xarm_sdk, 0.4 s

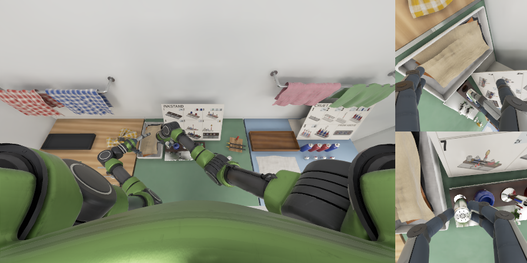R 447 218 89, 0 0 -100, -1 -100 0, 24, tips 0 -20 145, 12 21 147, -12 21 147. L 435 370 127, 47 -32 -83, 64 -53 56, 126, tips 0 75 145, 12 -74 147, -12 -74 147. Base. Head 0 63. Camera 97 3 959, 46 0 -89, 0 -100 0
right.set_servo_cartesian([447.3, 218.1, 89.1, 179.7, 0.2, -0.3])
right.set_gripper_position(164)
right.move_thumb(0.0, -20.4, 145.4)
right.move_index(11.5, 20.9, 146.6)
right.move_middle(-11.5, 21.1, 146.6)
left.set_servo_cartesian([435.1, 370.0, 126.9, 145.9, -2.5, 52.1])
left.set_gripper_position(850)
left.move_thumb(0.0, 75.4, 145.5)
left.move_index(11.5, -74.3, 146.5)
left.move_middle(-11.5, -74.2, 146.6)
base.move(0.0, 0.0, 0.0)
head.move(0.1, 62.7)

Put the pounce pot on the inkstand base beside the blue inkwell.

right.set_servo_cartesian([447.3, 220.1, 70.9, 180.0, 0.0, -0.3])
right.set_gripper_position(65)
right.move_thumb(0.0, -13.6, 143.7)
right.move_index(11.5, 15.8, 145.4)
right.move_middle(-11.5, 16.0, 145.4)
left.set_servo_cartesian([435.0, 369.7, 127.0, 145.9, -2.6, 52.1])
left.move_thumb(0.0, 75.2, 145.0)
left.move_index(11.5, -73.5, 146.4)
left.move_middle(-11.5, -74.1, 146.7)
base.move(-0.2, -0.1, 0.0)
